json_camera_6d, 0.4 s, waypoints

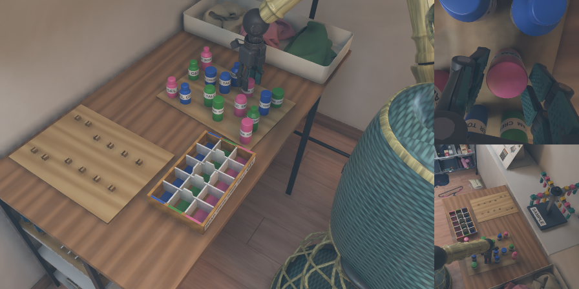R 115 -231 1372, -4 67 74, 77 -45 45, 50. Camera 1726, 3 -67 -74
{"arm": {"position": [0.115, -0.231, 1.372], "rotation": [-0.631, -0.589, 0.504, 0.775, -0.449, 0.446], "gripper": 0.050}}

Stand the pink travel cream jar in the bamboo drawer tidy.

{"arm": {"position": [0.115, -0.234, 1.370], "rotation": [-0.631, -0.592, 0.502, 0.775, -0.448, 0.446], "gripper": 0.040}}
